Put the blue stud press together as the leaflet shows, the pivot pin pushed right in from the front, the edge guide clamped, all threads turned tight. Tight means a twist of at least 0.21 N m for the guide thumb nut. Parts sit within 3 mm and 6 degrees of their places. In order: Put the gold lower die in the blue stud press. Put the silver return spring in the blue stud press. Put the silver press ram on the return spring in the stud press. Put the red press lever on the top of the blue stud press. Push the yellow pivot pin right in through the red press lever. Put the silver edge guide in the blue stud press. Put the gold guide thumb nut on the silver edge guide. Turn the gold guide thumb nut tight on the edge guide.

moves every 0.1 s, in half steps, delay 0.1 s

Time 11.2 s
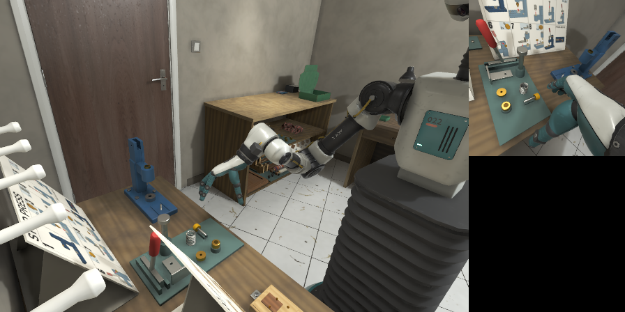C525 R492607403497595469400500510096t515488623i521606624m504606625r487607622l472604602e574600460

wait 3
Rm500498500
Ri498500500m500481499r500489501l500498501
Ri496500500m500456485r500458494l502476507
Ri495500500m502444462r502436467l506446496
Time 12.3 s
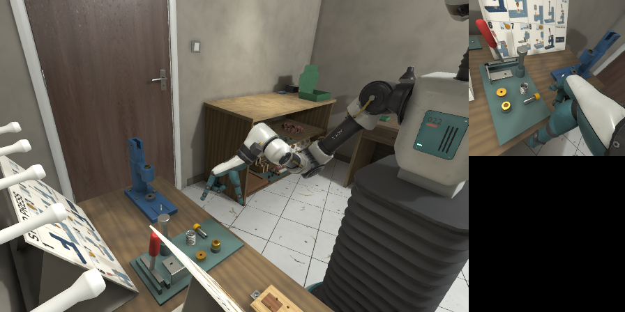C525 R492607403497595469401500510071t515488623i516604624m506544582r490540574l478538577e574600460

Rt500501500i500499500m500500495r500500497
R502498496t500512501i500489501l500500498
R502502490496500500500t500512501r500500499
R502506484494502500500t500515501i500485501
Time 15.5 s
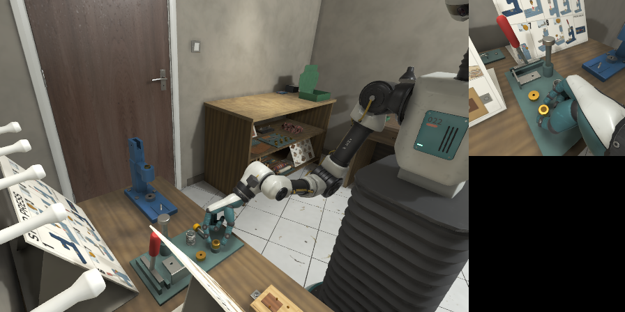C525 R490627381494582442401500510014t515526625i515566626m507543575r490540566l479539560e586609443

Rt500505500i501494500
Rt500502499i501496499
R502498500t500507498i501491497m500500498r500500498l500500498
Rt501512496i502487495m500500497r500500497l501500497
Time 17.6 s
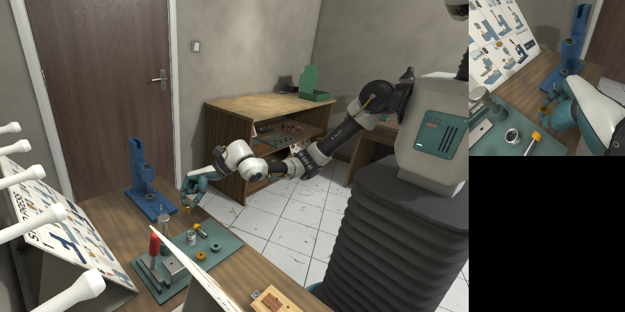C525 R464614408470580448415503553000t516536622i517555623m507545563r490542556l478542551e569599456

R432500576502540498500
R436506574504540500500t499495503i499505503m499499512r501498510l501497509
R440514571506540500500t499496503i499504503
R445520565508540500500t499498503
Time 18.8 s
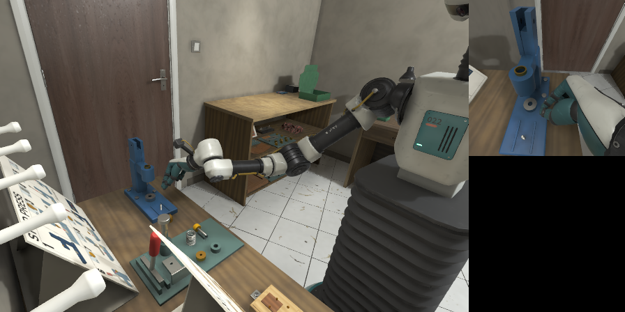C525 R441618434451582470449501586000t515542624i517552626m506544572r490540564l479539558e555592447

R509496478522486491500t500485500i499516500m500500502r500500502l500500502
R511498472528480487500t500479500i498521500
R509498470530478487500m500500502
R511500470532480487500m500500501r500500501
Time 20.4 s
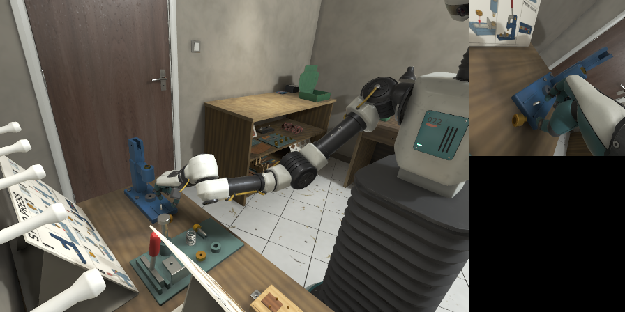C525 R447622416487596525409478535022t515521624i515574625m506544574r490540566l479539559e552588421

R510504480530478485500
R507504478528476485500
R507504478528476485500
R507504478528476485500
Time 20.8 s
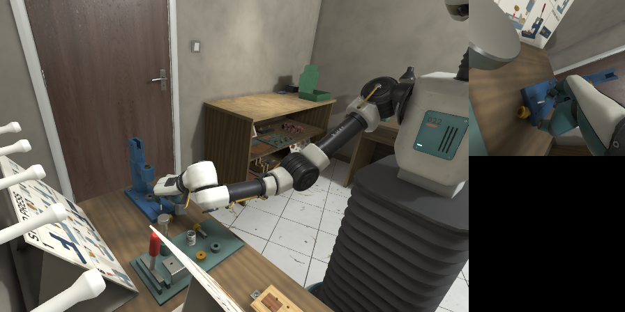C525 R448623413492590542403484516022t515521624i515574625m506544574r490540566l479539559e552587416

R510506480528476485500
R510506480528476485500
R510502482528478487500
R508502484522484489500
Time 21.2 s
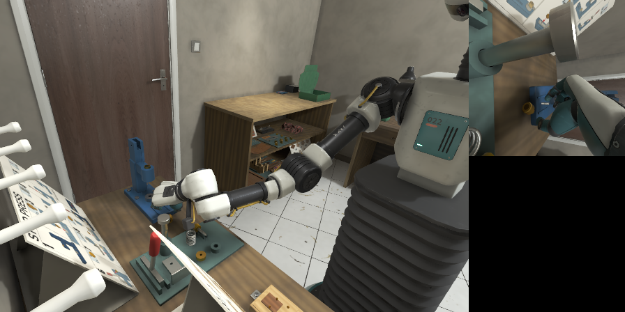C525 R449624409493581558400493497022t515521624i515574625m506544574r490540566l479539559e551585411

R506502488514488492500
hold
R504496500502498500500
hold
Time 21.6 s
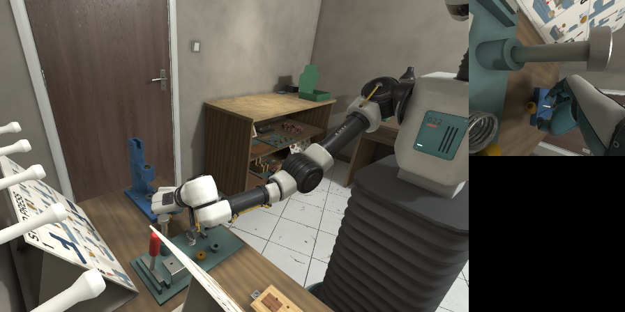C525 R450625407492575566401500488022t515521624i515574626m506544574r490540566l479539559e551584409

R504496500
R502496498
R502510500500496500500
R504528502500494500500t500504500i500496500
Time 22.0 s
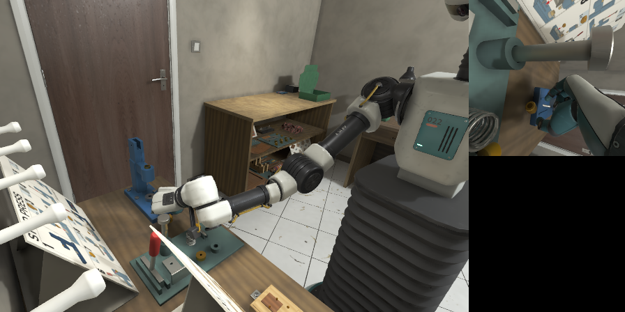C525 R450625407492575566401500488022t515521624i515574625m506544574r490540566l479539559e552584409

R506538502500494500500
R504532500i500496500
R502518500t500503500i499496500
R502504500t500503500i499496500
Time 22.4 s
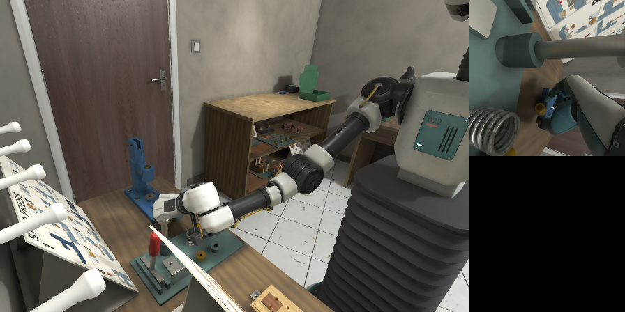C525 R450632407490575566401500484017t515525624i515570626m506544574r490540566l479539559e552585409

Ri500496500
Rt500503500i500495500
Rt500503500i501495500
Rt500503500i500495500
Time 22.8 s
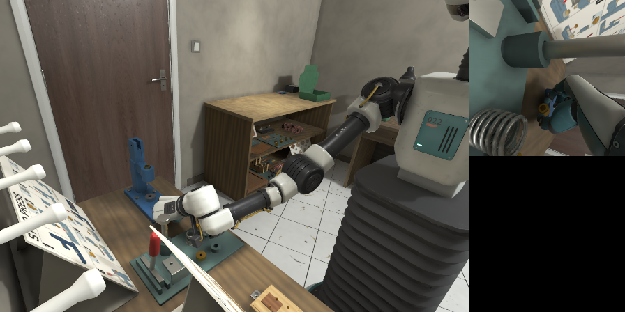C525 R450633407490575566401500484012t515528624i515566626m506543574r490540566l479539559e552585409

Rt500499500i500498499
Rt501505499i501493498m500500499r500500499l500500499
Rt501510497i502489496m500500497r500500497l500500498
Rt501513496i502487496l501500497
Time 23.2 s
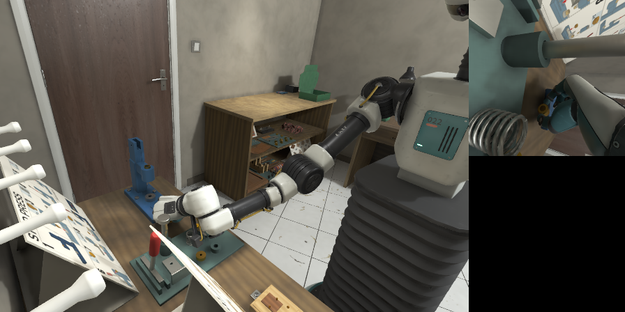C525 R450633407490575566401500484011t515528624i515563625m506544574r490540566l479539559e552585409

Rm500500497r500500497
Rt501513497m500500497r500500497l501501497
Rm500500497
Rm500500497r500500497l500500498
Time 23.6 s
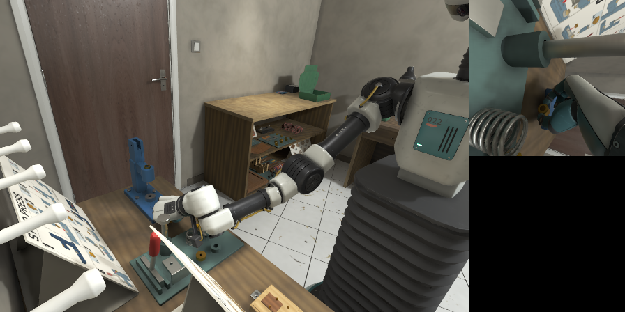C525 R450633407490575566401500484009t515529624i516562625m506544570r491540562l479539556e552585409

Rm500500497r500500497l500500498
hold
Rm500500497r499501498l500501498
hold
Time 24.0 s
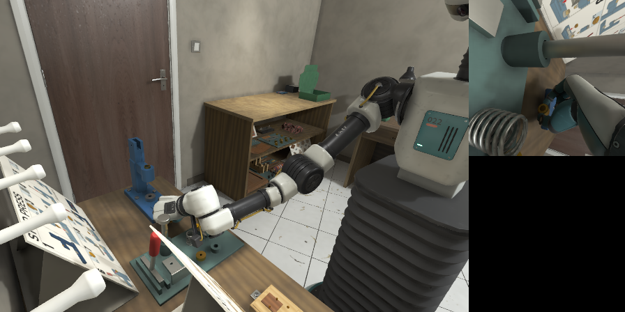C525 R450633407490575566401500484009t515529624i516562625m506544566r491540558l479540553e552585409

Rm500500497r499501498
R504482502
R504454502m500501498r500501499l500501499
R502438506496504504500
R498448514486510510500
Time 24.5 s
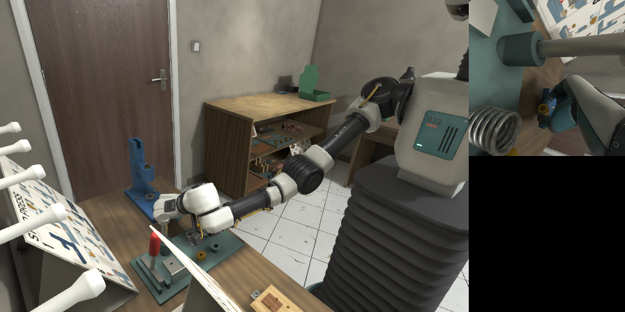C525 R450630407490575566401500484009t515529624i516563625m506544563r490541557l479541552e553586410

R497468524476516515500r500502499
R495482530472518517500
R495486528470520519500
R495488530470520519500
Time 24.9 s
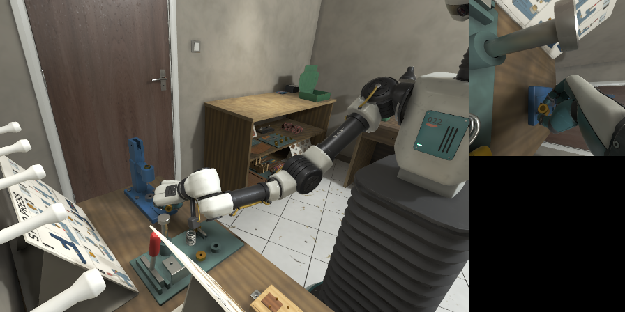C525 R449623411488582556401490494010t515529624i515563625m506545563r490543556l478541551e553588415

R495488528468520519500
R495490530468520519500
R495490528468522519500
R495490530470522519500
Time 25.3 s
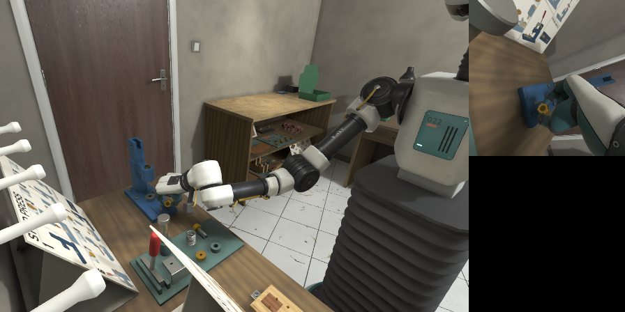C525 R447622416483590539403477511010t515529624i515563625m506545563r490543556l478541551e554591422

R497488528470520519500
R497490528468520519500
R497490528468520519500
R495492528468520517500
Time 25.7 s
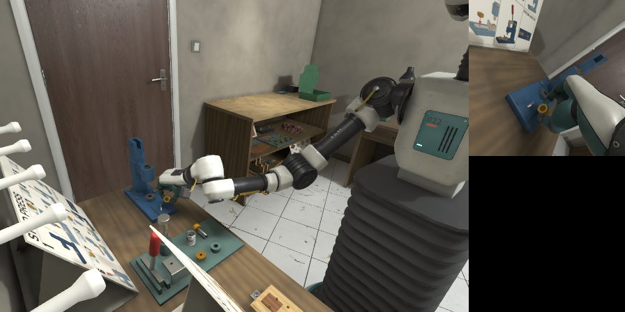C525 R446621421476594523410469531010t515529624i515563625m506545563r490543556l478541551e556593429

R495492526468520517500
R495492524466520517500
R497494524466520515500
R497494524466518515500
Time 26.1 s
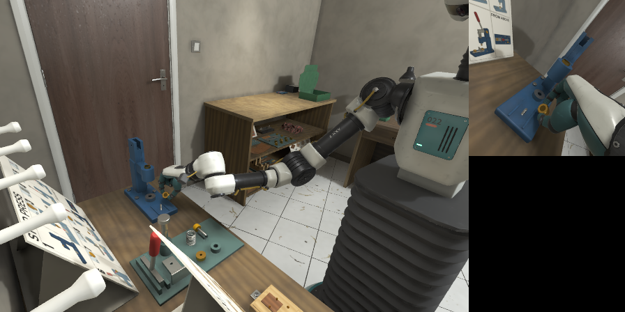C525 R444621426466594505420468550010t515529624i515563625m506545563r490543556l478541551e557594436

R497494522466518515500
R495494522466518515500
R496494520466520513500
R497494522466520513500
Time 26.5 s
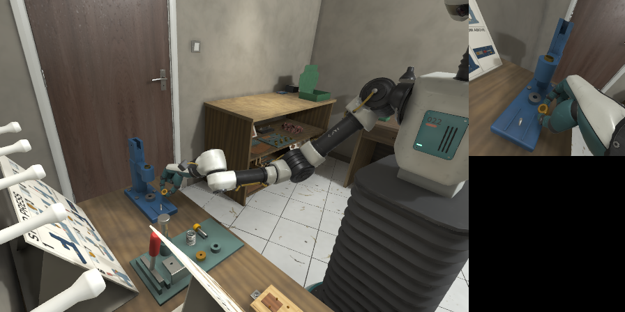C525 R442620430456589489430474567010t515529624i515563625m506545563r490543556l478541551e558595443

R496496520466520513500
R495496522466518515500
R496496520466518515500
R497498522466518515500
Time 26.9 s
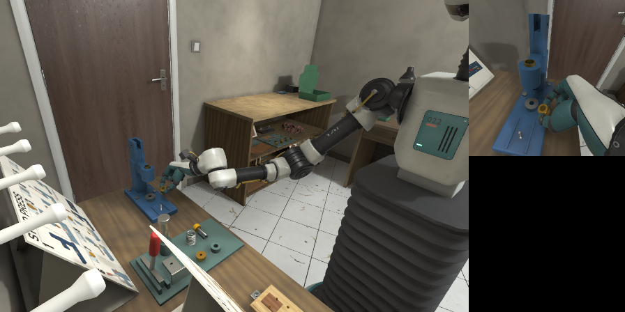C525 R440620434445580475442485580010t515529624i515563625m506545563r490543556l478541551e559595448

R490496512470518513500
R478500497476514509500
R465500479484508506500
R461502467t502513496i501489497
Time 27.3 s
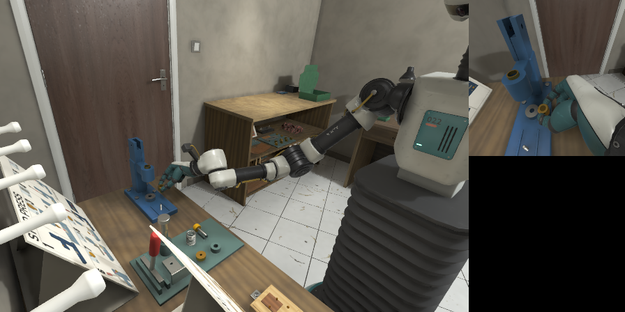C525 R437620436435569467453498588010t515529624i515563625m506545563r490543556l478541551e559594449

R467500469
R484496482
R498494496
hold
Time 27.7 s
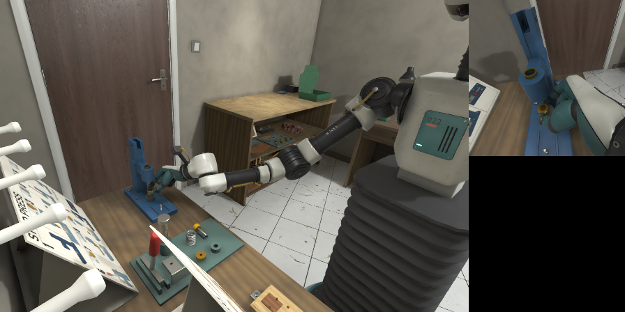C525 R430621431434567466454500589009t515530624i515563626m506545563r490543556l478541551e553591440

hold
hold
hold
hold
R498496506
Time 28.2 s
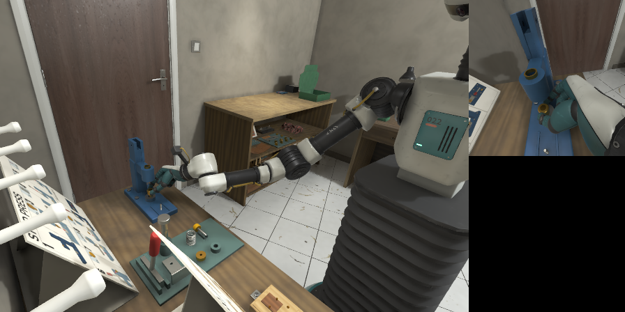C525 R431621431434567466454500589009t516530624i515564626m506545563r490543556l478541551e553591440

R492498512
R492500512
R498502506
R502506502
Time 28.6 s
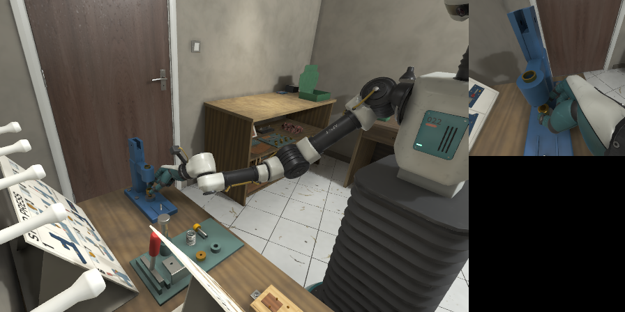C525 R429622433434567466454500589009t516530624i515564626m506545563r490543556l478541551e552590440

R502508500
R504512500
R504512500
R504508498
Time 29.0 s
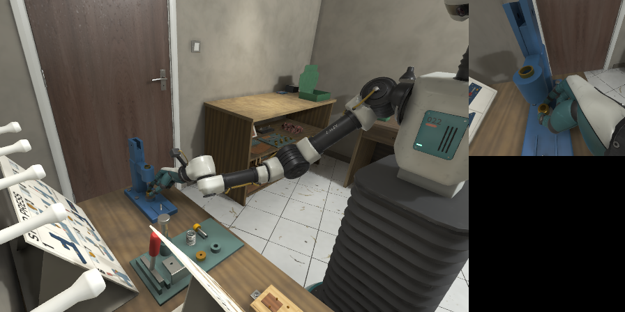C525 R429624433434567466454500589009t516530624i515564626m506545563r490543556l478541551e552590439

hold
hold
Rt501508498i502490497
Rt500503499i500497499
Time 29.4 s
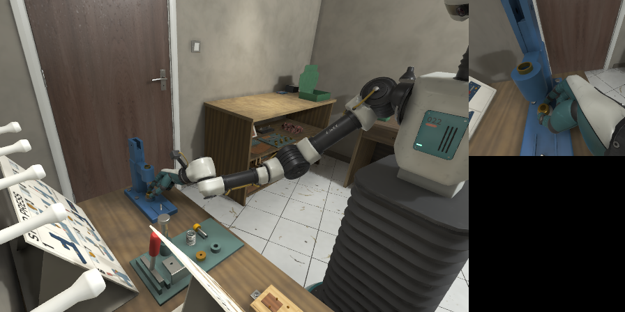C525 R429625433434567466454500589009t516530624i515564626m506545563r490543556l478541551e552590439

Rt500499500i500501500
Rt500497500i500503500
Rt500495500i500505500
Rt500494500i500506499m500499505r500498504l500500503
